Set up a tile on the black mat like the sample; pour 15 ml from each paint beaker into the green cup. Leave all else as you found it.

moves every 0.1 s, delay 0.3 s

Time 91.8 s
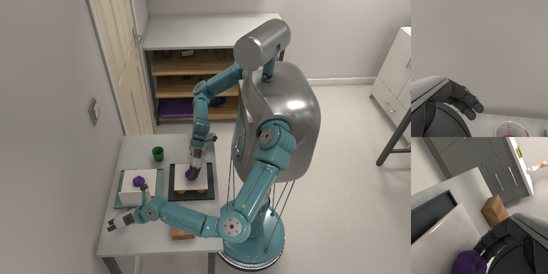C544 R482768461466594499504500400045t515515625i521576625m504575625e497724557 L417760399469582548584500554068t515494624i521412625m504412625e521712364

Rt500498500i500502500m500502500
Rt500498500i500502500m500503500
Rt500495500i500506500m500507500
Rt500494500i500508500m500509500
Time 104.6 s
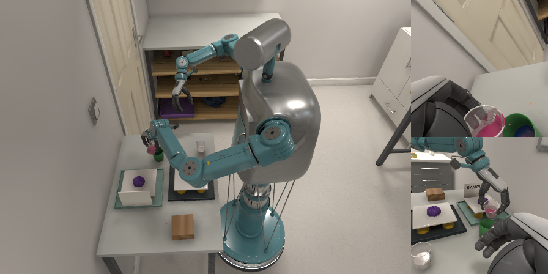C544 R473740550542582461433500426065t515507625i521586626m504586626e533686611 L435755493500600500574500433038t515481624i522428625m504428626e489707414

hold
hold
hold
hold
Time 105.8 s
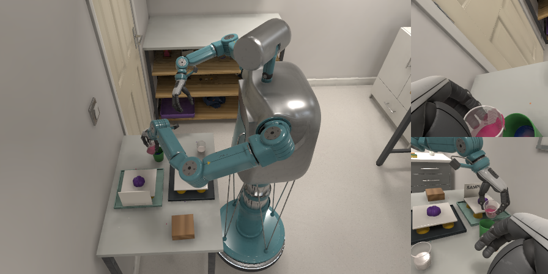C544 R473740550542582461433500426065t515507625i521586626m504586626e533686611 L435755493500600500574500433038t514481624i522428625m504428626e489707414

L500500500504500497500
L500500499506500495500
L499499498508500493500
L498497495510499492500
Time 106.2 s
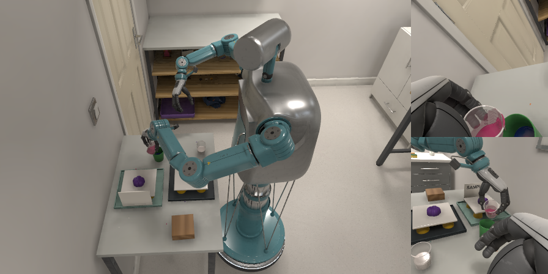C544 R473740550542582461433500426065t515507625i521586626m504586626e533686611 L435755493500600501574500433038t514481624i522428625m504428626e489707413

L497494490511497492500
L495489483511494494500
L493484476509492496500t503481496
L491479468506489497500
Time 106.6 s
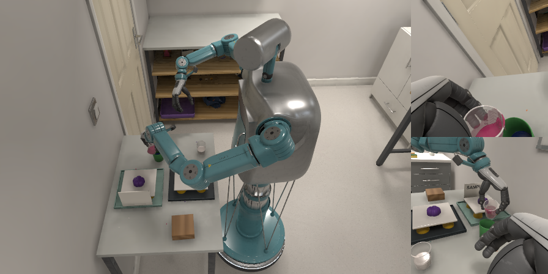C544 R473740550542582461433500426065t515507625i521586626m504586626e533686611 L435755492510599512574501433038t514481624i522428625m504428625e490709411

L490476463505486498500
L489476460504485499500
L489479458504485500500
L488483456504485500500e510494469
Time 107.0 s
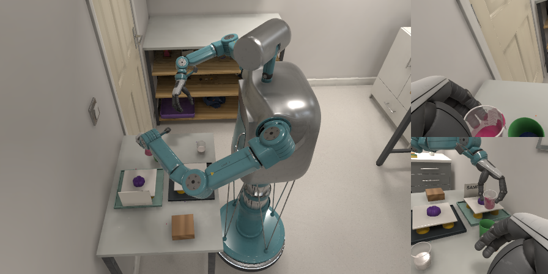C544 R473740550542582461433500426065t515507625i521586626m504586626e533686611 L432748483514595526582504442038t515481624i522428625m504428625e492709401

L488489455504485499500e511494470
L487494454504486499500
L487498453503486500500
L487499452503485500500
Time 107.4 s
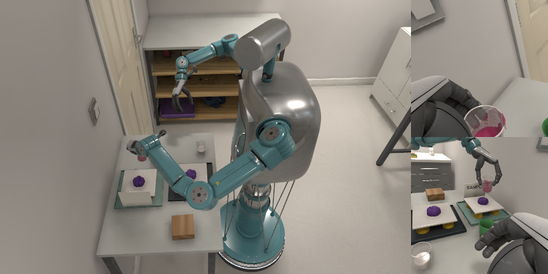C544 R473740550542582461433500426065t515507625i521586626m504586626e533686611 L427739466507593535592507462038t516481624i522428625m504428625e496708388

L487499452504485500500
L487501452504485499500
L487501452504485499500
L487500452503485500500
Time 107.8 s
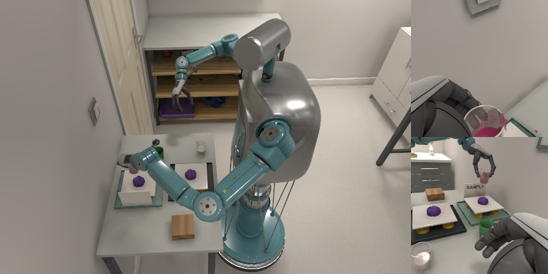C544 R473740550542582461433500426065t515507625i521586626m504586626e533686611 L422737446500591541598508484038t516481624i522428625m504428625e503707377

L487501453503485500500
L489506458504485500500
L491513464504485500500
L493522473503485500500e508506497
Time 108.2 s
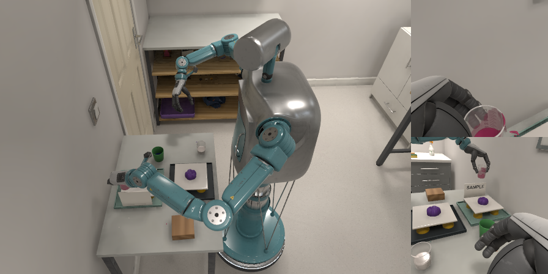C544 R473740550542582461433500426065t515507625i521586626m504586626e533686611 L416737423489589545599507509038t516481624i522428625m504428625e510706369

L495531481503485500500
L498540491504486500500
L500545497504486500500
L501545500503487499500
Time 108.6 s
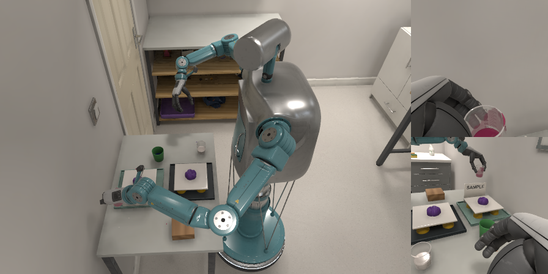C544 R473740550542582461433500426065t515507625i521586626m504586626e533686611 L412742410481586547596506528038t516481624i522428625m504428625e513708367

L502541501502489500500
L501534500501493500500
L501526500501495500500
L500517500
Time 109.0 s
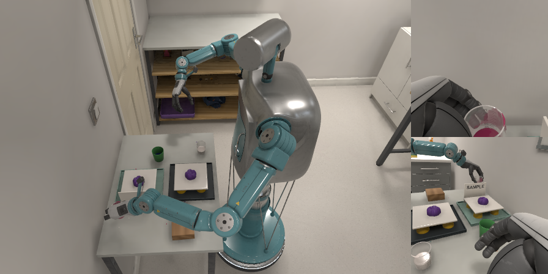C544 R473740550542582461433500426065t515507625i521586626m504586626e533686611 L411762407471584546587503549038t516481624i522428625m504428625e516719373

L500511500
L499506500
L500503500t501487498i499508499m500504499
Lt500497500i500502500m500501500
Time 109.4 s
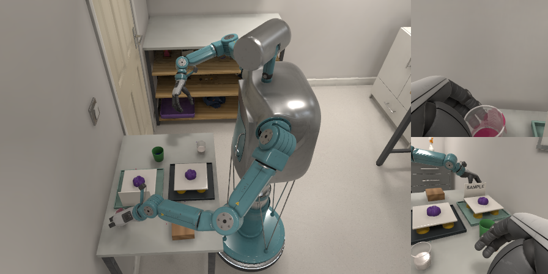C544 R473740550542582461433500426065t515507625i521586626m504586626e533686611 L412772407468583546584502554038t516481624i522428625m504428625e517723377

L500499499t500501500i500499500m500499500
Lt500501500i500499500m500499500
L500499500t500501500i500498500m500498500
Lt500502500i500498500m500497500
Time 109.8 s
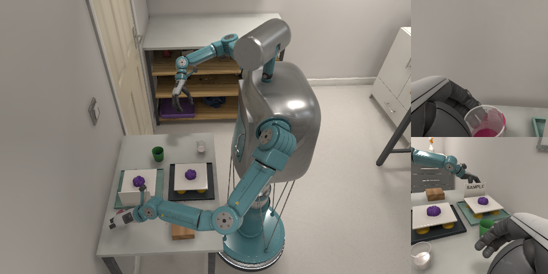C544 R473740550542582461433500426065t515507625i521586626m504586626e533686611 L411774407468583546584503554039t516482624i521427626m504428626e517724377

Lt500506500i500493500m500492500
Lt500511500i500488500m500488500
Lt500508500i500490500
hold
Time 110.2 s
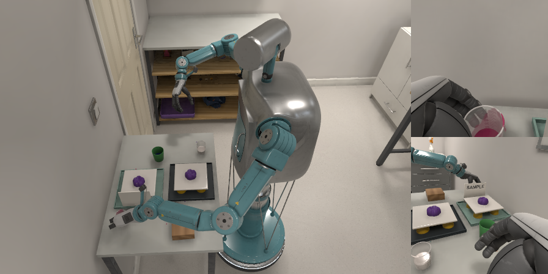C544 R473740550542582461433500426065t515507625i521586626m504586626e533686611 L411773407468583546584503554044t515484625i522425626m504425626e517723377

hold
R501503496t500499500i500502500m500502500 L502496498
R503506490 L504491495
R506510481 L506485491
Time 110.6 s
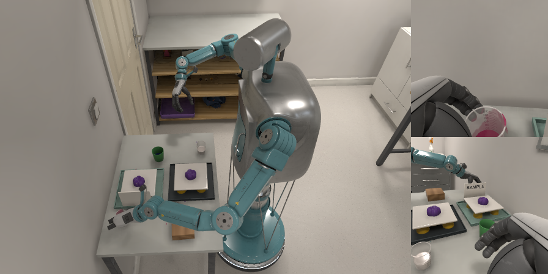C544 R473740550542582461433500426065t515507625i521586626m504586626e533686611 L411773407468583546584503554064t515493625i522414626m504414626e517723377

R509514473 L510479489e508489481
R511519466 L516474488e513487476
R513521462 L523471490e518487474
R513522459e490513494 L530472495e523487474
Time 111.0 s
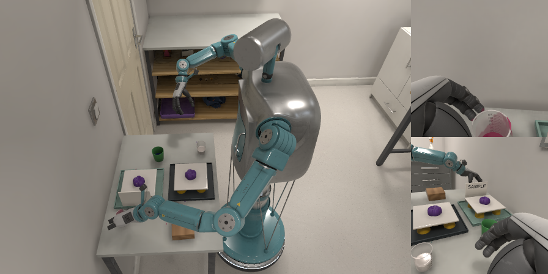C544 R475743544542582461433500426067t515506625i521588626m504588626e532688610 L413769404468583545584503554065t515493625i522414626m504414626e519721372

R513522460 L536473499
R511519464 L540476502
R510516470 L541477504
R507512478 L538479504
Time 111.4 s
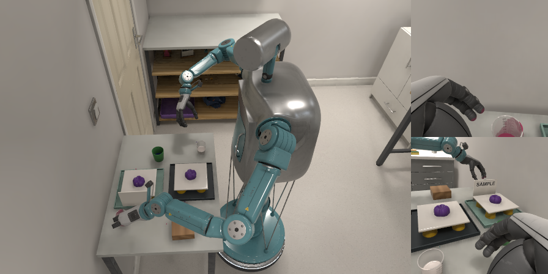C544 R480751530543582462433500426067t515506625i521588626m504588626e529693608 L422758401468583545584503554065t515493625i522414626m504414626e526717364

R505508486 L532482503
R502504494 L523487502
R501501498 L515492502
L507496501
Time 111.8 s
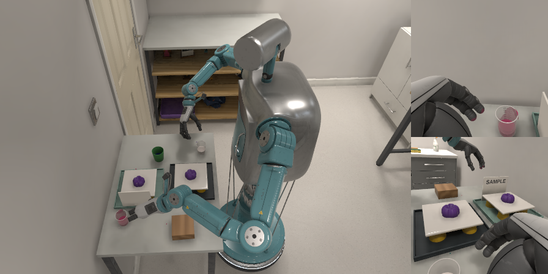C544 R484758517542582462433500426067t515506625i521588626m504588626e525699605 L439748403468583545584503554065t515493625i522414626m504414626e537711355

hold
hold
hold
R501504499
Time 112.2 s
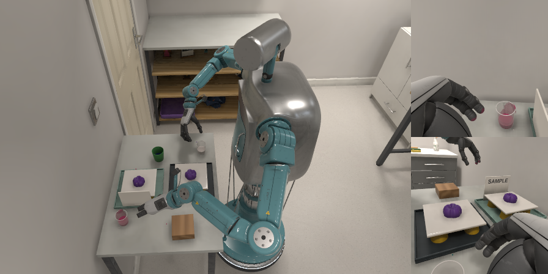C544 R485759515542582461433500426067t515506625i521588626m504588626e525700604 L446744404468583545584503554065t515493625i522414626m504414626e542707351

R503508497
R506514494
R509518492
R510520491500501500500
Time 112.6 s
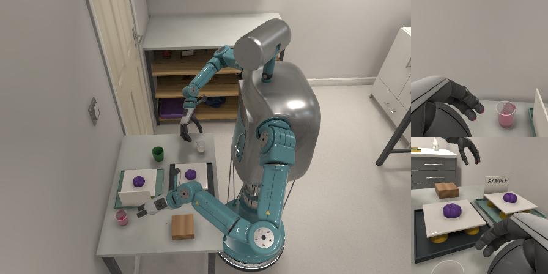C544 R485760515542582461433500426067t515506625i521588626m504588626e525700604 L446744403468583546584503554065t515493625i522414626m504414626e542706351

R510519491
R509517492
R507515493t500502500i500498500m500497500
R505511495t500504500i500496500m500495500
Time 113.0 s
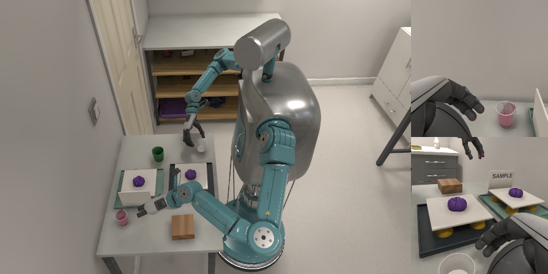C544 R488767512542582461433500426067t515506625i521588626m504588626e525704603 L446744403468583546584503554065t515493625i522414626m504414626e542706351

R503507496i500496500m500495500
Rt500504500i500495500m500495500
Rt500503500i500495500m500495500
Rt500503500i500495500m500494500
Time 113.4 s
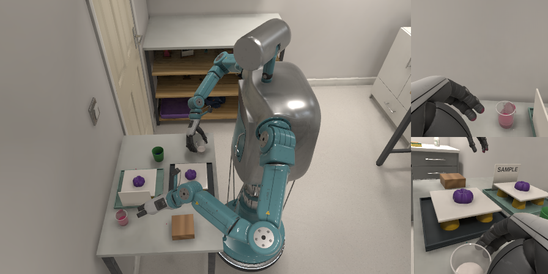C544 R492773509542582461432500426064t515507625i521586626m504586626e525708601 L446744403468583546584503554065t515493625i522414626m504414626e542706351

Rt500503500i500495500m500494500
Rt500504500i500495500m500494500
Rt500504500i500495500m500494500
Rt500504500i500495500m500494500
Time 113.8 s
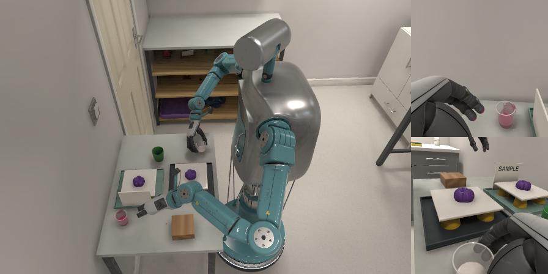C544 R492774509542582461432500426052t515512625i521580626m504578626e525708601 L446744404468583546584503554065t515493625i522414626m504414626e542706351

Rt500504500i500494500m500494500
Rt500500499i500494500m500499500
Rt500501500i500499500m500498500
Rt500509499i500496499m500497499
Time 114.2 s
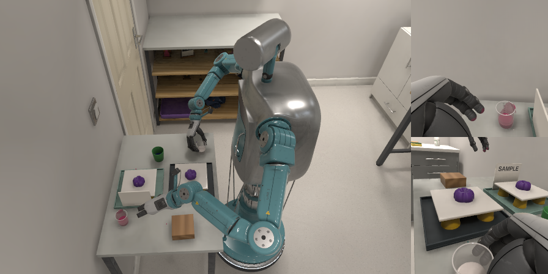C544 R492774509542582461432500426043t515515625i521574626m504572626e525708601 L446744403468583546584503554065t515493625i522414626m504414626e542706351

R500497500t501517498i499493498m500494498
R498493500t501521496i499489497m500493497
R491489499501500501500
R483486497502500501500t501520496i500488497m501492498
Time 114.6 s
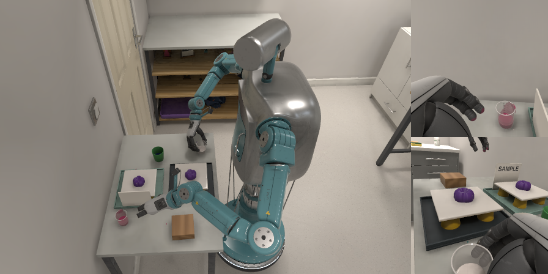C544 R492774509542582461432500426041t515515625i521572626m504570626e525708601 L446744403468583546584503554065t515493625i522414626m504414626e542706351

R474483495503500502500
R465482495503500504500
R457483494503500505500e475498487
R453484493504500505500
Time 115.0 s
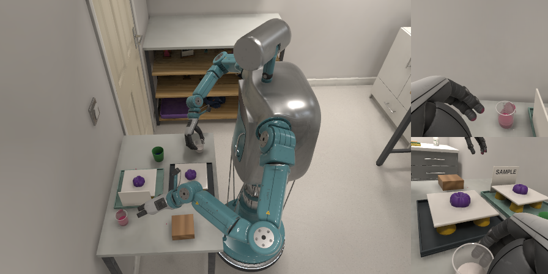C544 R488770508541583462432500426037t516518624i521571625m504569625e523707600 L446744404468583545584503554065t515493625i522414626m504414626e542706351

R452485493505500504500
R451485493505500505500
R451485493504500505500
R452485493504500505500
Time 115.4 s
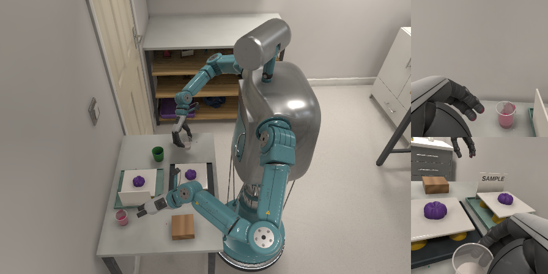C544 R471763506536587467432500426037t516518624i521571625m504569626e513707595 L446744404468583545584503554065t515493625i522414626m504414626e542706351

R456487493505500506500
R461489494506500507500
R469492495508501508500
R478495497509501510500
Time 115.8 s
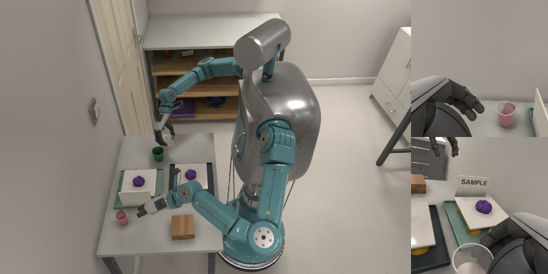C544 R450757503531591472433500426037t516518624i521571625m504569626e501706585 L446744404468583545584503554065t515493625i522414626m504414626e542706351

R489499498510500512500
R496502499511500512500e496492501
R500503499510500511500
R500502499508500509500
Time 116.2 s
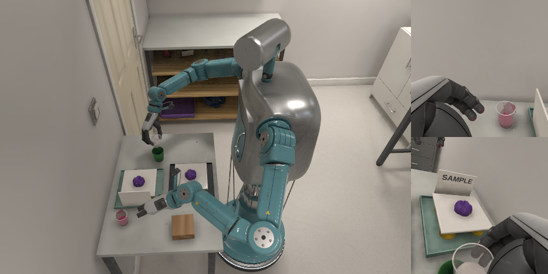C544 R436754501520596483432501426037t516518624i521571625m504569626e494703578 L446744403468583545584503554065t515493625i522414626m504414626e542706351

R500502499506500507500
R501502500504500504500
R501501500502500502500
hold
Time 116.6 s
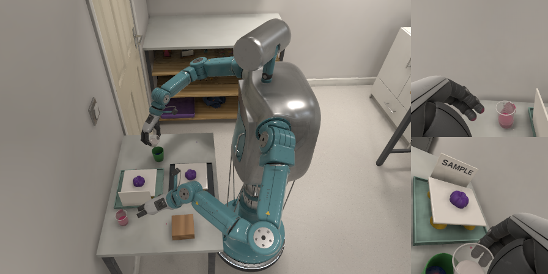C544 R435755501504600496432500426037t516518624i521571625m504569626e493701578 L446744403468583546584503554065t515493625i522414626m504414626e542707351

hold
hold
hold
hold
